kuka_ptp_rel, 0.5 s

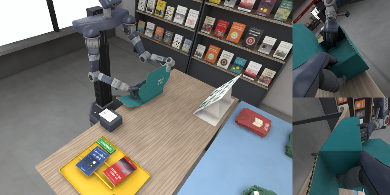R joints 39 10 -35 94 53 -66 -108, 526 -135 19, 67 4 -74, 7 99 12, 0, tips 16 42 123, 21 54 125, 3 52 126, -13 54 120, -28 53 109. L joints 11 42 -15 61 57 -99 -83, 527 97 37, -1 -16 -99, 6 99 -16, 4, tips 15 -42 122, 21 -60 124, 4 -62 124, -13 -62 121, -27 -66 109. Torso joints 563. Base. Camera 1273 -1070 1088, -44 61 -66, 77 63 7

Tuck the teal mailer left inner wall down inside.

R: PTP_REL {A1 -0.14, A2 0.29, A3 -0.05, A4 -0.29, A5 0.05, A6 0.11, A7 0.17}
L: PTP_REL {A1 -1.98, A2 0.79, A3 -4.69, A4 1.53, A5 -8.13, A6 1.29, A7 4.20}
L: GRIP(0.0)
L: SET_thumb({thumb_x 0.1, thumb_y -2.2, thumb_z -1.7})
L: SET_index({index_x -0.3, index_y 1.7, index_z -0.5})
L: SET_ring({ring_x -0.3, ring_y -2.0, ring_z 1.2})
L: SET_little({little_x 0.1, little_y 2.0, little_z 0.0})
